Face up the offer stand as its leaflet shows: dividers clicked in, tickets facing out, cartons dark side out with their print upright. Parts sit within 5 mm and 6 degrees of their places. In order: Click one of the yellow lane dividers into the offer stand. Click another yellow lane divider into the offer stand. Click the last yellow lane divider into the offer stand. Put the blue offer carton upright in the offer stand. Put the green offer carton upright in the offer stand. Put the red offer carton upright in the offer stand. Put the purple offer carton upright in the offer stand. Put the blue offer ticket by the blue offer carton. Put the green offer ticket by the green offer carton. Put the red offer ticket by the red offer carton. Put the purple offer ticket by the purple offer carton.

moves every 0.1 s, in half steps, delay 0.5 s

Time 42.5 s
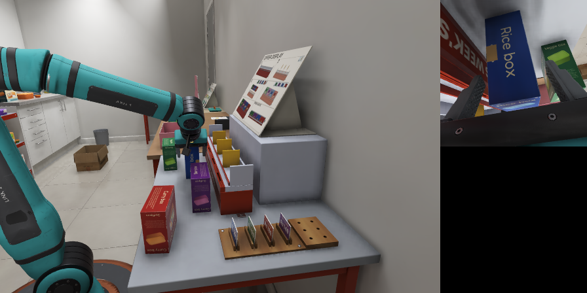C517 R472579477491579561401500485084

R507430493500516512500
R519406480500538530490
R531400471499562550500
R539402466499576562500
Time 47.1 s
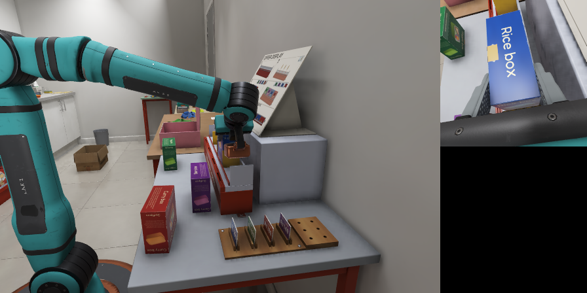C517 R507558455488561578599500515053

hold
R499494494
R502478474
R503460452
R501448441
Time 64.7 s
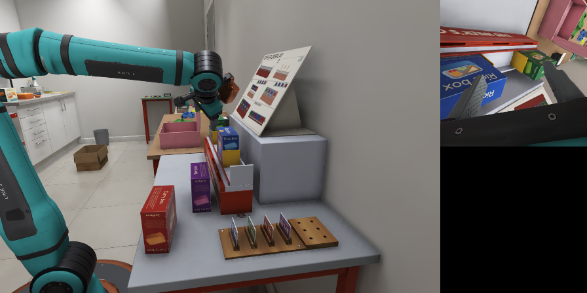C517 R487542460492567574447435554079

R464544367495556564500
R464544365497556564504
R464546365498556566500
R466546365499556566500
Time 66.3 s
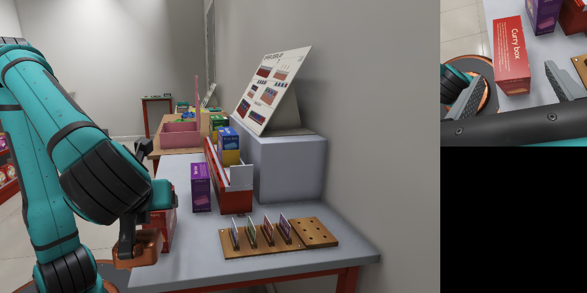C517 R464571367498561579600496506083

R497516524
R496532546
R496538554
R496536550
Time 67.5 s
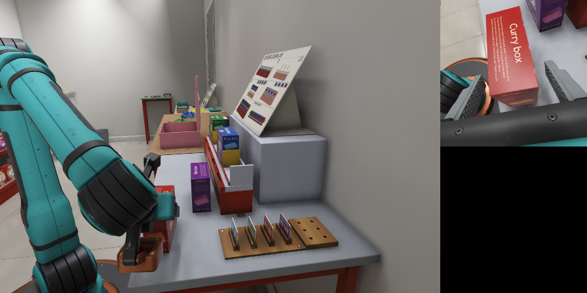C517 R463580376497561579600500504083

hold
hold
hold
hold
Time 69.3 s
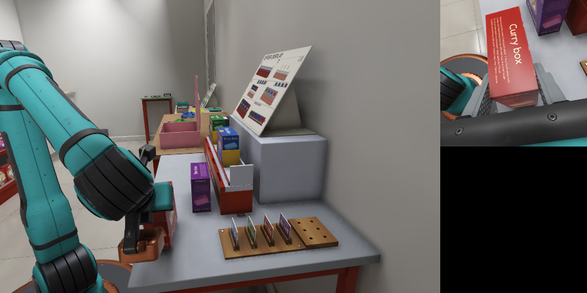C517 R463576377500565576599490508053

R496486512451456437500
R496492512449456440500
R497498511446454444500
R499504511444454447500
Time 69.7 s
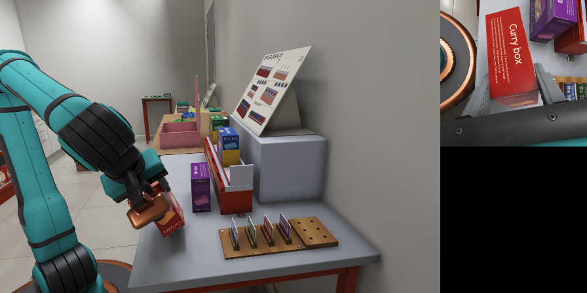C517 R462569379518579559578452540053

R499512510441454451500
R500518511437454453500
R500522510436454456500
R499522510438458462500
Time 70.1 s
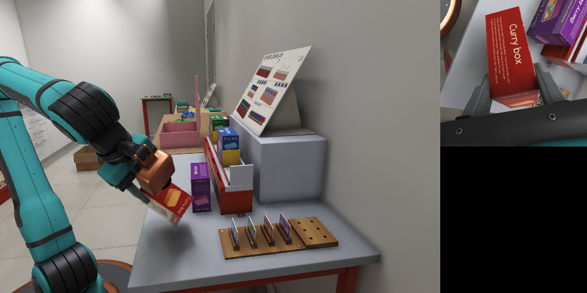C517 R462567381533584543546446570053

R500528506453468472500
R500532504469480483500
R502530500485490490500
R500520500
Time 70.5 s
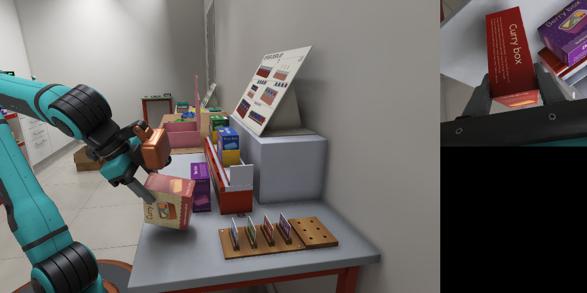C517 R462571383551584520503475597053

hold
R500502500500500500523
hold
hold
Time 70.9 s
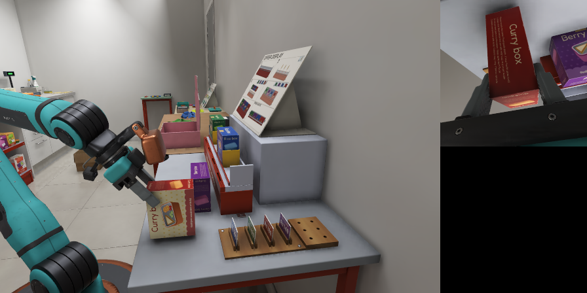C517 R462575384560579509486499599053

hold
R502500500499500504503
R512498502497500522500
R522496503494500544500
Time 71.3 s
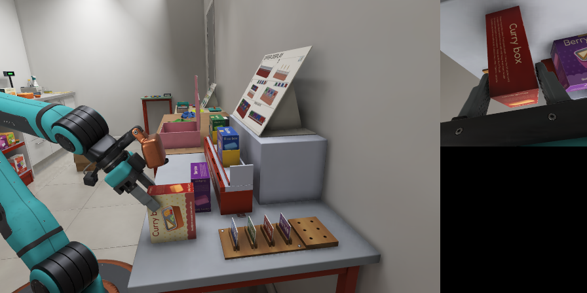C517 R462577384561579509486500599076

R532496501491500561500
R534498501490500569504
R536502503489500573500
R534502505489500573500
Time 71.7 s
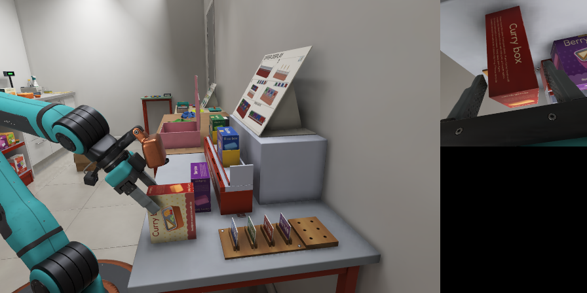C517 R462577385558581508485500599079

R534506505491500575500
R532506505491500575500
R532510505491500573500
R532510505490500569500
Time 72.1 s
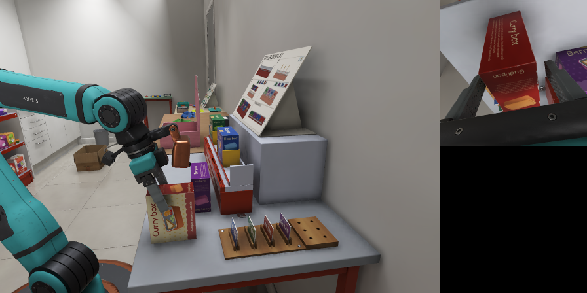C517 R468577385521598503485500599083

R524508504492500555500
R516506502494500538500
R504502503497500520500
R500500502
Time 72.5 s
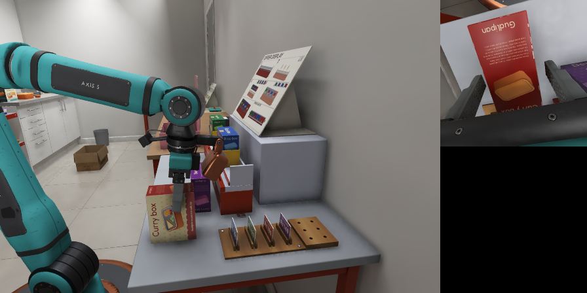C517 R474578386480598497485500599083

hold
hold
hold
hold
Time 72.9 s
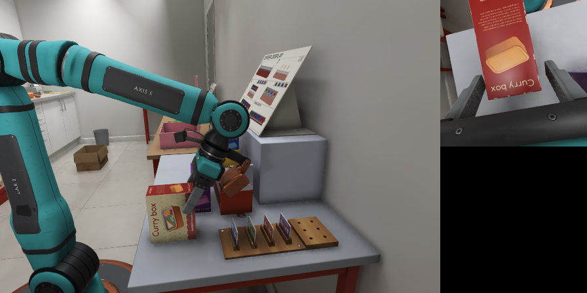C517 R478580387450586492485500599083

hold
R498500500
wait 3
R500498502500500500463
hold
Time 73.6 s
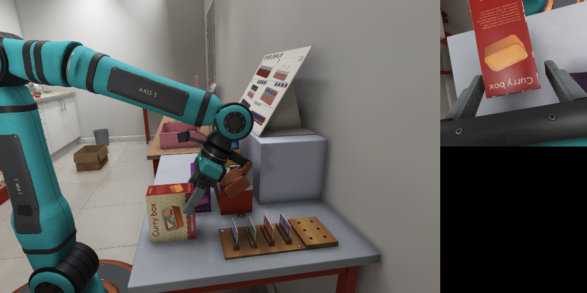C517 R478580387449586492485500599083

hold
R498498500
R498486500504500499500
R500454502510496500500
R503422507523486495500
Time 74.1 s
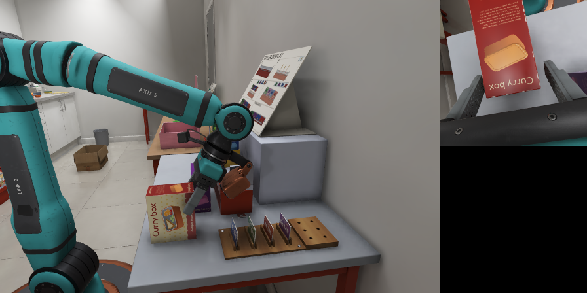C517 R478580387449586492485500599071

R508408511544472491490
R513408517564460483500
R514412518573454479500
R515414520574452474500
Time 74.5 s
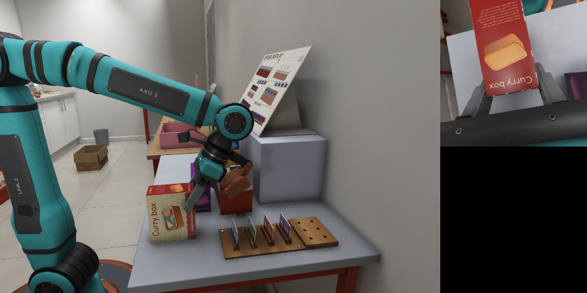C517 R478580387449586493485500599053

R513416519573452469500
R517418519571452465500
R522422524569454460500
R528428529567456457500
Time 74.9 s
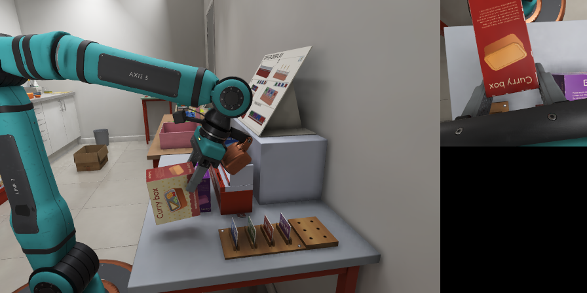C517 R480565389454589507470477593053

R535436536566458451500
R545446544565460447500
R560460558563462443500
R571474569560464443500
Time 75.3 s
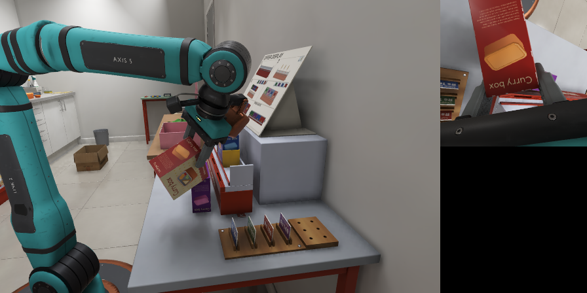C517 R483550392465587536438450560053

R582484579555470443500
R582494582548476448500
R573506581533486464500
R556518569516494482500
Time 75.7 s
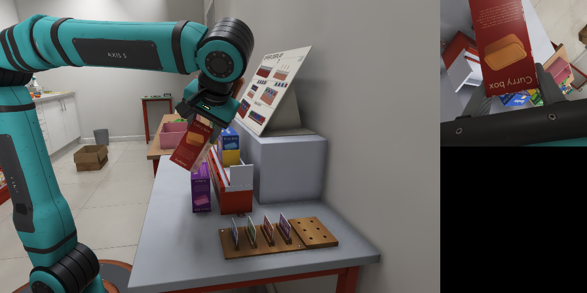C517 R490538399476575562412457518053

R532528545
R513528520502500498500
hold
hold
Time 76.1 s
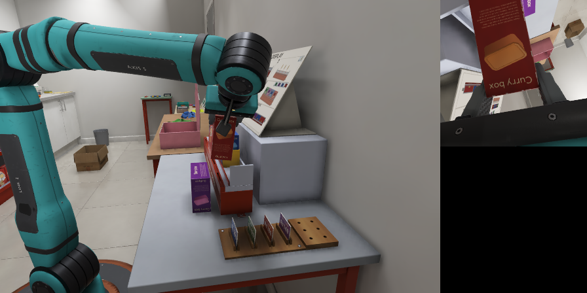C517 R504534412485556581401491489053

hold
R496508501
R496520501
R496534501
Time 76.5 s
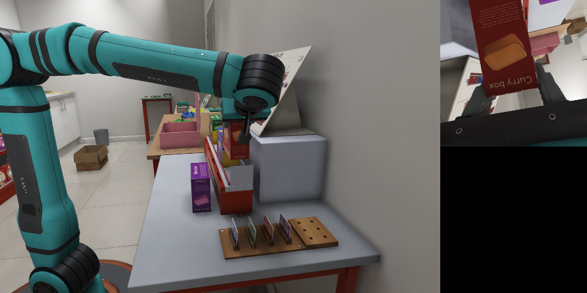C517 R512539421487551585401500485053

R498544500
R500550500
R500552500
R500546500
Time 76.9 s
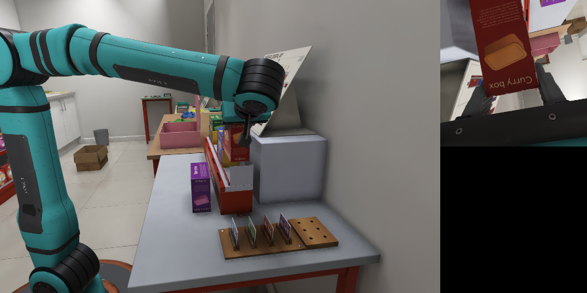C517 R512540421487551585401500485053

R500538500
R498526500
R498516500
R498508500
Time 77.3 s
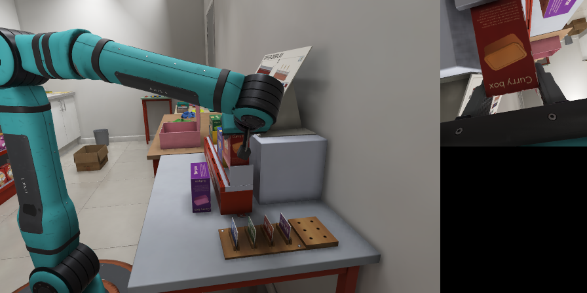C517 R512547421487551585401500485053

hold
hold
hold
R498498502500502500523
